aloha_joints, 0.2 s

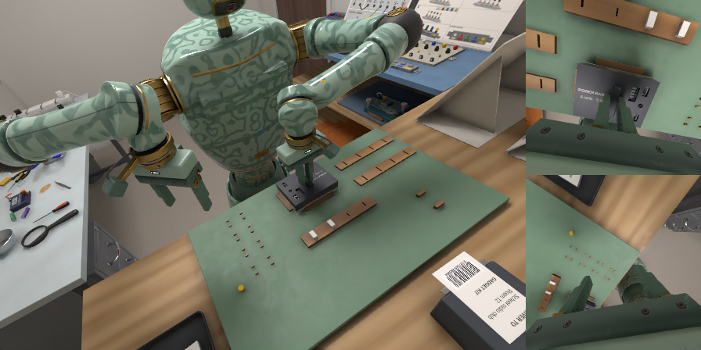R joints 135 63 -102 122 -110 119 -116, 427 -278 181, -1 0 -100, -71 -70 1, 78. L joints 115 14 -100 108 126 -95 122, 427 2 61, 0 0 -100, -1 -100 0, 13. Torso joints 211. Base. Camera 822 -239 533, -69 23 -68, 48 86 -20
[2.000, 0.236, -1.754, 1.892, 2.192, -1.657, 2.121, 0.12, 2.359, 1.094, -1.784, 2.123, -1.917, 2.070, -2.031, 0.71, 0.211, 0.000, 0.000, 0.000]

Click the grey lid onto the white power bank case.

[1.987, 0.236, -1.760, 1.890, 2.174, -1.650, 2.117, 0.00, 2.358, 1.094, -1.784, 2.121, -1.917, 2.069, -2.032, 0.71, 0.211, 0.000, 0.000, 0.000]
